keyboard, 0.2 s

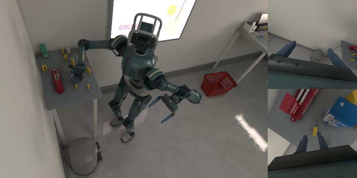R -286 1202 974, -27 96 8, 31 1 95, 34. L 284 887 550, -70 54 -46, -56 -3 83, 110. Base. Camera 1298, 13 77 62, 99 -17 0

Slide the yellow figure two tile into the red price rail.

R> a3 f4 w4 e12
